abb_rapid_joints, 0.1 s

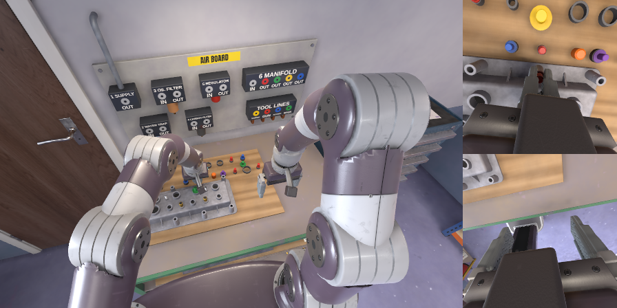R joints 10 5 19 125 0 31 -10, 338 -239 251, 0 0 -100, 0 -100 0, 94. L joints -23 55 20 72 -16 19 34, 552 2 75, 27 -2 -96, -5 -100 0, 11. Torso joints 777. Base. Camera 18 -19 849, 63 -15 -76, -23 -97 0
T_ROB_R: MoveAbsJ [10.1,5.2,19.0,124.6,0.0,31.2,-10.1], vmax, fine, tool0;
T_ROB_R: g_MoveTo 94.0;
T_ROB_L: MoveAbsJ [-22.9,54.6,20.3,72.3,-16.0,18.6,34.4], vmax, fine, tool0;
T_ROB_L: g_MoveTo 10.5;
Set_torso [777.0];
Set_base [0.0,0.0,0.0];

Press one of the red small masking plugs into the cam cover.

T_ROB_R: MoveAbsJ [10.0,5.2,19.1,124.6,0.0,31.1,-10.1], vmax, fine, tool0;
T_ROB_L: MoveAbsJ [-23.0,54.6,20.3,72.2,-16.3,18.9,35.2], vmax, fine, tool0;
T_ROB_L: g_MoveTo 24.5;
Set_base [-0.1,0.3,0.0];
